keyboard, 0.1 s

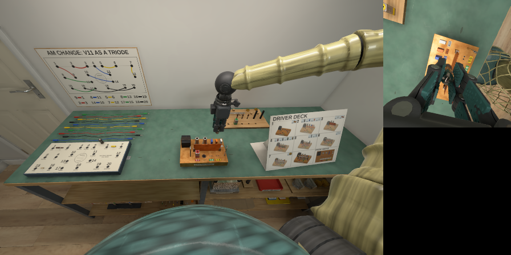R 133 469 475, 1 100 1, 3 1 -100, 17. Base. Camera 680, 0 71 71, 100 0 0

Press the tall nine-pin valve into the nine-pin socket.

> a14 f11 s14 x16
